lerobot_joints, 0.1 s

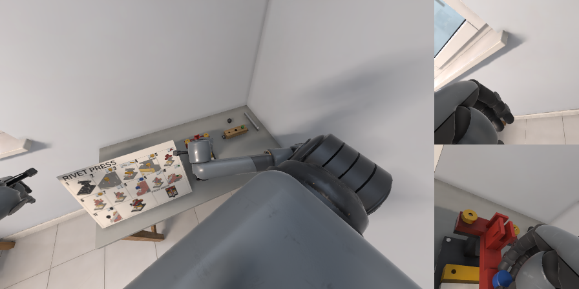R joints 4 47 -49 127 -4 -99 102, 428 -221 939, 0 0 -100, 70 -71 0, 17, tips 17 31 123, 25 65 125, 6 63 124, -13 40 64. L joints 61 73 -87 93 42 -54 75, 647 400 999, -7 18 -98, -94 -34 1, 35, tips 16 -21 124, 26 -72 125, 6 -73 125, -13 -40 67. Torso joints 790. Base. Head -39 55. Camera 106 -45 1534, 45 -36 -82, -62 -78 0
{"right_j1.pos": 4.4, "right_j2.pos": 47.0, "right_j3.pos": -48.8, "right_j4.pos": 126.5, "right_j5.pos": -3.6, "right_j6.pos": -98.6, "right_j7.pos": 101.9, "right_grip.pos": 17, "right_thumb_x.pos": 16.9, "right_thumb_y.pos": 31.0, "right_thumb_z.pos": 122.8, "right_index_x.pos": 25.2, "right_index_y.pos": 65.2, "right_index_z.pos": 124.5, "right_middle_x.pos": 5.6, "right_middle_y.pos": 63.2, "right_middle_z.pos": 123.5, "right_ring_x.pos": -13.2, "right_ring_y.pos": 40.2, "right_ring_z.pos": 64.2, "left_j1.pos": 61.2, "left_j2.pos": 73.4, "left_j3.pos": -86.5, "left_j4.pos": 93.5, "left_j5.pos": 42.3, "left_j6.pos": -53.7, "left_j7.pos": 75.2, "left_grip.pos": 36, "left_thumb_x.pos": 16.5, "left_thumb_y.pos": -21.5, "left_thumb_z.pos": 123.6, "left_index_x.pos": 25.8, "left_index_y.pos": -72.4, "left_index_z.pos": 124.6, "left_middle_x.pos": 5.6, "left_middle_y.pos": -72.6, "left_middle_z.pos": 124.7, "left_ring_x.pos": -13.1, "left_ring_y.pos": -40.3, "left_ring_z.pos": 66.9, "t1.pos": 790.0, "forward.pos": 0.0, "left.pos": 0.0, "turn_left.pos": 0.0, "pan.pos": -38.6, "tilt.pos": 55.2}

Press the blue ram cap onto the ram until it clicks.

{"right_j1.pos": 4.5, "right_j2.pos": 47.1, "right_j3.pos": -48.3, "right_j4.pos": 127.4, "right_j5.pos": -3.3, "right_j6.pos": -99.4, "right_j7.pos": 101.5, "right_grip.pos": 2, "right_thumb_x.pos": 18.8, "right_thumb_y.pos": 45.6, "right_thumb_z.pos": 117.9, "right_index_x.pos": 24.2, "right_index_y.pos": 55.5, "right_index_z.pos": 121.5, "right_middle_x.pos": 5.6, "right_middle_y.pos": 56.8, "right_middle_z.pos": 121.1, "right_ring_x.pos": -13.1, "right_ring_y.pos": 40.2, "right_ring_z.pos": 61.9, "left_j1.pos": 61.2, "left_j2.pos": 73.5, "left_j3.pos": -86.5, "left_j4.pos": 93.5, "left_j5.pos": 42.2, "left_j6.pos": -53.7, "left_j7.pos": 75.3, "left_grip.pos": 36, "left_thumb_x.pos": 16.6, "left_thumb_y.pos": -21.6, "left_thumb_z.pos": 123.7, "left_index_x.pos": 26.2, "left_index_y.pos": -72.3, "left_index_z.pos": 124.6, "left_middle_x.pos": 5.6, "left_middle_y.pos": -72.9, "left_middle_z.pos": 125.0, "left_ring_x.pos": -13.1, "left_ring_y.pos": -40.3, "left_ring_z.pos": 67.0, "t1.pos": 790.1, "forward.pos": 0.0, "left.pos": 0.0, "turn_left.pos": 0.0, "pan.pos": -38.6, "tilt.pos": 55.2}
